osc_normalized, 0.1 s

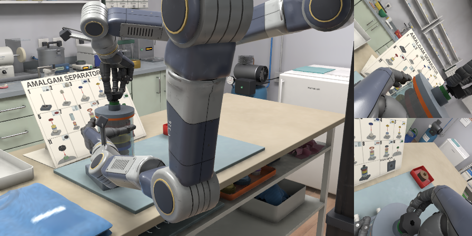R 606 -31 264, 1 -1 -100, 43 -90 1, 34, tips 16 22 124, 24 70 125, 7 72 125, -10 43 56, -22 42 51. L 600 -15 179, 34 -93 11, -94 -34 0, 96, tips 15 18 120, 21 -110 122, 4 -112 122, -12 -113 118, -28 -110 98. Base. Camera -280 663 515, 65 -70 -28, -73 -68 0

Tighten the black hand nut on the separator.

[0.000, 0.000, 0.000, -0.001, -0.002, 0.278, 0.31, 0.001, -0.026, 0.000, 0.000, 0.019, 0.000, 0.000, 0.012, 0.000, 0.000, 0.000, 0.000, 0.000, 0.000, 0.000, 0.000, 0.000, 0.000, 0.000, 0.000, 0.000, -1.00, 0.000, 0.000, 0.000, 0.000, 0.000, 0.000, 0.000, 0.000, 0.000, 0.000, 0.000, 0.000, 0.000, 0.000, 0.000, 0.000, 0.000, 0.000]
